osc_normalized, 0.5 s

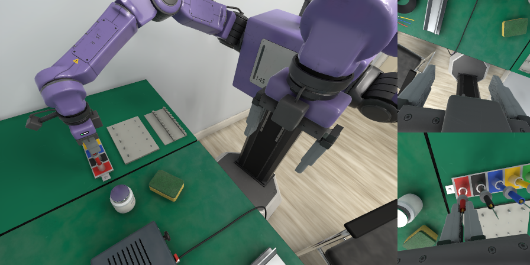R 639 -263 120, 0 0 -100, -17 -99 0, 10. L 431 137 340, 0 0 -100, 0 -100 0, 94. Base. Camera 692 182 600, -51 -44 -74, -71 70 7

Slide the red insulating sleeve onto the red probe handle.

[-0.062, 0.010, 0.007, -0.019, -0.082, 0.000, 0.47, 0.000, 0.000, 0.000, 0.000, 0.000, 0.000, -1.00, 0.000, 0.000, 0.000]
